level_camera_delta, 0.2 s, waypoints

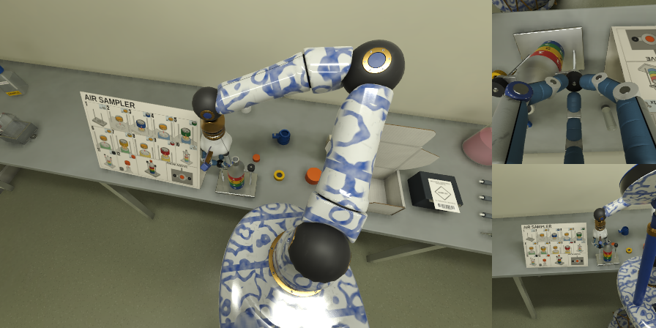R -85 617 367, 0 100 0, -73 0 69, 16, tips 0 -16 147, 14 8 147, -14 8 147. Base. Head -6 60. Camera 782, 0 87 50, 100 0 0

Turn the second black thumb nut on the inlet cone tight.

R499507500500540499499t500501500i500500500m500500500 B500500500 E500499
